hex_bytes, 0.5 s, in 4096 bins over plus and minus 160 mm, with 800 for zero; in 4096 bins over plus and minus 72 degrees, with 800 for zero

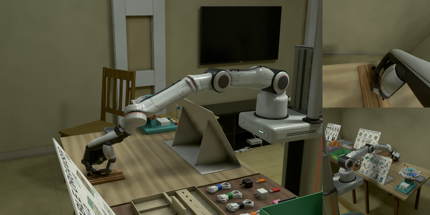R -271 616 1263, -11 98 -18, -95 -6 29, 1, tips 24 49 155, 26 80 157, 10 62 94, -14 57 84, -30 57 76. Base. Camera 631, 0 26 97, 100 1 0

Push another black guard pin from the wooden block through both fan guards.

7318416037DD7F489DFFF80682A7F08037D17EC8018117DE7F98197D77F38177DC800800800
